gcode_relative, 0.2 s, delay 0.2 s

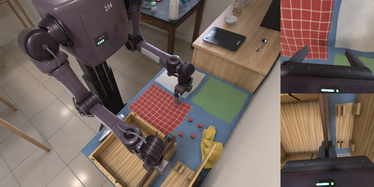R 523 -215 164, 1 0 -100, 100 1 1, 7. L 389 213 64, 0 0 -100, 0 100 0, 110. Base. Camera 647 -332 901, -45 39 -80, 75 65 -10

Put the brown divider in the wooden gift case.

T1 G91 G1 X-30.1 Y-0.4 Z-3.4 A0.0 B0.0 C0.0 S0.1
